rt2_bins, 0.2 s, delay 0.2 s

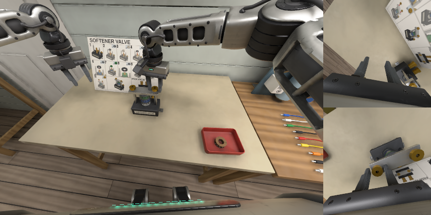R 495 9 159, 0 0 -100, 34 94 0, 38. L 517 317 195, 0 0 -100, 46 -89 0, 46. Base. Head -3 50. Camera 117 -4 475, 64 -3 -77, -5 -100 0

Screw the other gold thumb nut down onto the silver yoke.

0 128 128 128 128 128 219 167 128 128 128 128 128 128 149 128 128 128 128 128
